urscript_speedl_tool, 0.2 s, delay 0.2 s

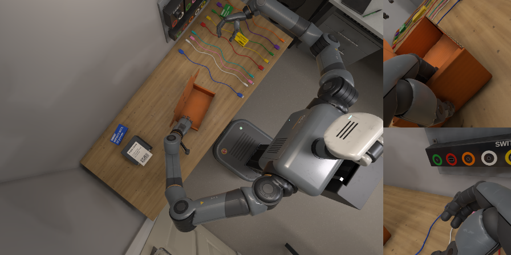R 177 1098 560, -29 62 -73, -93 0 37, 45, tips 16 16 123, 26 78 124, 6 78 124, -15 78 121. L -34 1215 104, -7 99 10, -53 5 -84, 3, tips 16 -48 122, 25 -68 124, 6 -67 124, -14 -65 121. Base. Camera 2068, 0 100 8, 100 0 0

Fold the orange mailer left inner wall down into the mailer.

speedl(in_tool([0.000, 0.000, 0.000, 0.00, 0.00, 0.00]), a=5) # right
rq_move(132) # right
set_thumb([0.000, 0.000, 0.000]) # right
set_index([0.000, 0.000, 0.000]) # right
set_middle([0.000, 0.000, 0.000]) # right
set_ring([0.000, 0.000, 0.000]) # right
speedl(in_tool([-0.147, -0.051, 0.020, 0.00, -0.01, 0.08]), a=5) # left
rq_move(255) # left
set_thumb([0.000, 0.000, 0.000]) # left
set_index([0.000, 0.000, 0.000]) # left
set_middle([0.000, 0.000, 0.000]) # left
set_ring([0.000, -0.007, 0.001]) # left
set_base([0.000, 0.000, 0.00])
